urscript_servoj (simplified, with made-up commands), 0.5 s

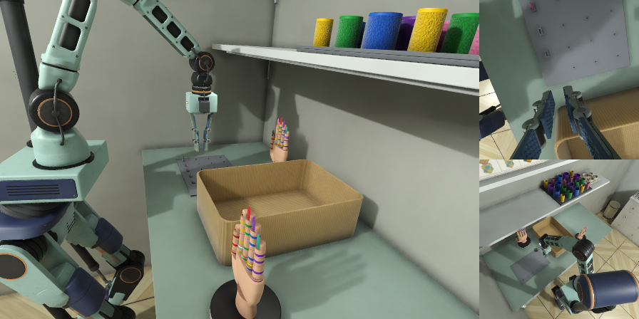R joints -24 17 -5 116 1 48 98, 420 139 188, 0 -1 -100, 98 18 0, 18. Torso joints 351. Base. Camera 377 -792 531, 18 90 -39, 98 -17 6
servoj([-0.4209, 0.2907, -0.0824, 2.0265, 0.0202, 0.8317, 1.7143])
rq_move(222)
set_torso([0.351])
set_base([0.000, 0.000, 0.0000])

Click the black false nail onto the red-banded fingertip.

servoj([-0.6353, 0.4480, 0.0160, 1.9268, -0.0117, 0.7694, 2.0432])
